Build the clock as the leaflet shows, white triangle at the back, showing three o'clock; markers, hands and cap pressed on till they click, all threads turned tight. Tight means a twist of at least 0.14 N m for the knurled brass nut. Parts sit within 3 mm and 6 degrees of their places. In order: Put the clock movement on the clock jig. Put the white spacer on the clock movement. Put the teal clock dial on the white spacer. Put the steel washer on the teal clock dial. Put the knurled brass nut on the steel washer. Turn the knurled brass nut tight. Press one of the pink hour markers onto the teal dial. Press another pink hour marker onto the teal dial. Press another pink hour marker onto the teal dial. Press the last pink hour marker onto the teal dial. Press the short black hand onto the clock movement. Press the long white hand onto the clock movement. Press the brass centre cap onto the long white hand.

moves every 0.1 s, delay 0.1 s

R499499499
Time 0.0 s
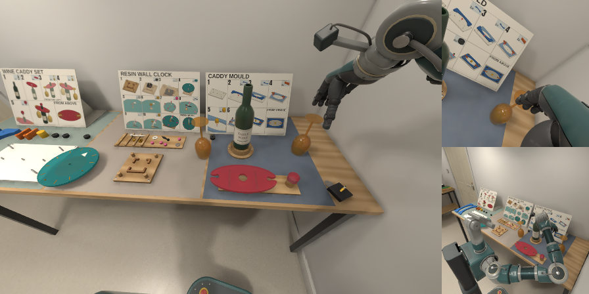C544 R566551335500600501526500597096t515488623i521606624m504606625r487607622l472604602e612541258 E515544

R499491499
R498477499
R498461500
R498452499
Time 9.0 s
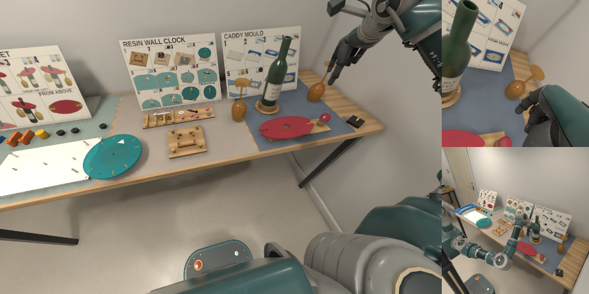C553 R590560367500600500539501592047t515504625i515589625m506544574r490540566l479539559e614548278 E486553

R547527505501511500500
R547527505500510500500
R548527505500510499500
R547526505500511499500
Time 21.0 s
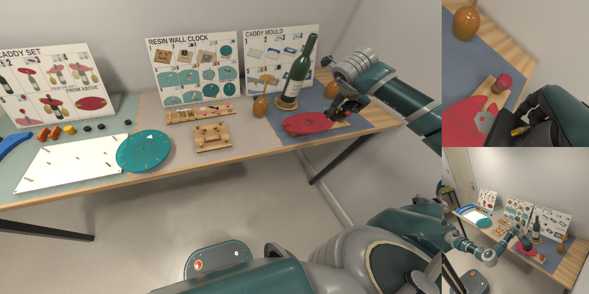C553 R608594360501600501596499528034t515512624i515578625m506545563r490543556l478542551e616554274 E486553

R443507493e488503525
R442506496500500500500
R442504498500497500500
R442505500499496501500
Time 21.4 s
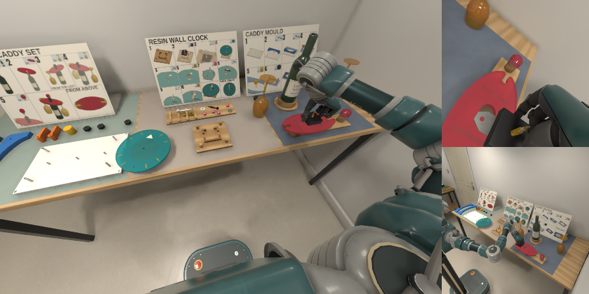C553 R582597357501600501597499523034t515512624i515578625m506545563r490543556l478542551e609556287 E486553

R443505501499496501500e478500530
R443504501500496500500e476490531
R443503501500496500500e474486531
R443503501500496500500
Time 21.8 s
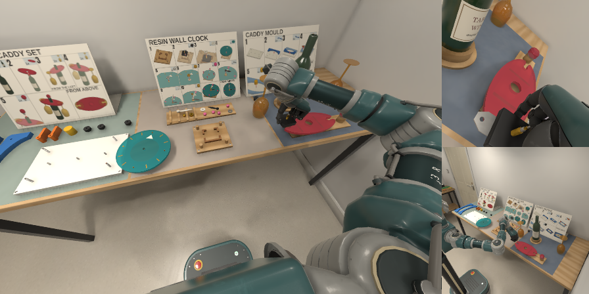C553 R562599358501600500596499528034t515512624i515578625m506545563r490543556l478542551e602555296 E486553

R443503501500496501500
R443504500500496501500
R443504498500498500500
R443503496500501500500e455470526
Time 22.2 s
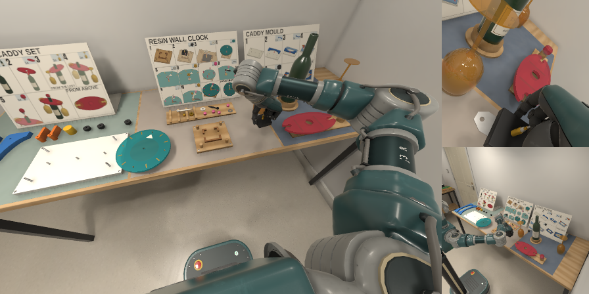C553 R536601358500600500594500533034t515512624i515578625m506545563r490543556l478542551e584551312 E486553

R443502495500503500500e450462523
R444501495500504500500e447466519
R444503494500503501500e444473515
R444502494500503501500e443472510
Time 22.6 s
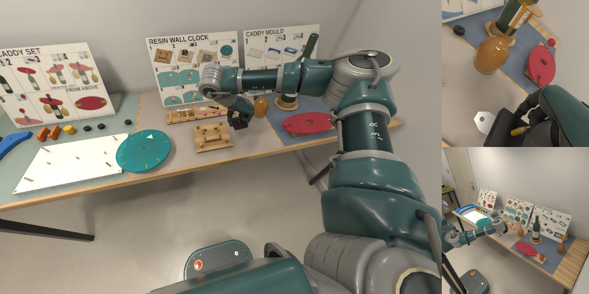C553 R512603356501600500596499529034t515512624i515578625m506545563r490543556l478542551e562537321 E486553

R445502493500503500500e440475506
R449502494500503500500e444484503
R460506495e459497502
R474510496500502501500
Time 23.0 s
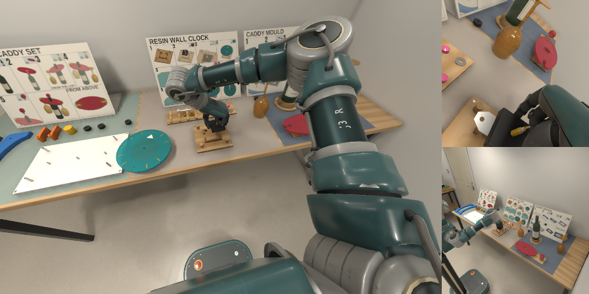C553 R494604355501600500597499525034t515512624i515578625m506545563r490543556l478542551e544530322 E486553

R488512497
R496511499
R499507499
hold
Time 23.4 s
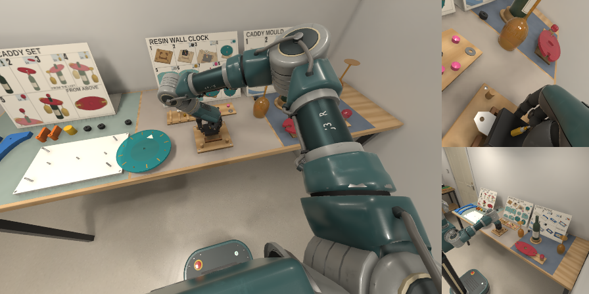C553 R489609354500600499597500523034t515512624i515578625m506545563r490543556l478542551e537533323 E486553

hold
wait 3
R500499500
hold
hold
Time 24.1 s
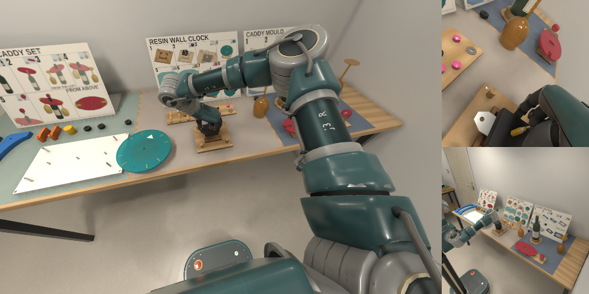C553 R489609354500600500597500523034t515512624i515578625m506545563r490543556l478542551e537533323 E486553

hold
R500501499
R501503498
R502505498501500499500
R502505498
R501505498
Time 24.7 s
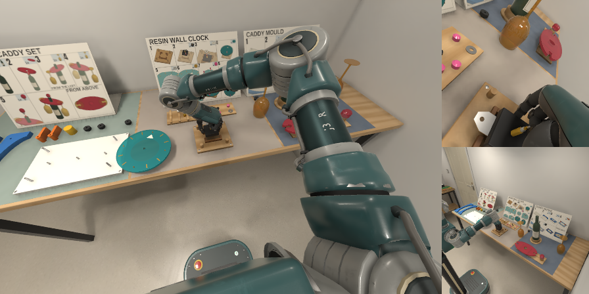C553 R490611354500600500597500523034t515512624i515578625m506545563r490543556l478542551e537534323 E486553

R501505498500501500500
R501505498
R500505499
R499505499
